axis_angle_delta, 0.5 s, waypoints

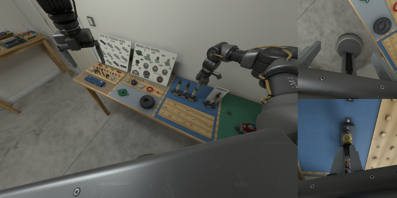R 560 -493 147, -1 -1 -100, -93 38 0, 12. L 549 168 460, 0 0 -100, 0 -100 0, 110. Base. Camera 121 -15 722, 57 -11 -81, -20 -98 0

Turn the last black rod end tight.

right position: 0.1 0.2 0.1; rotation: 0.00 -0.01 -1.00 65.6; gripper: 0.7
left position: 0.1 0.0 0.0
base: 0.0 0.0 0.0
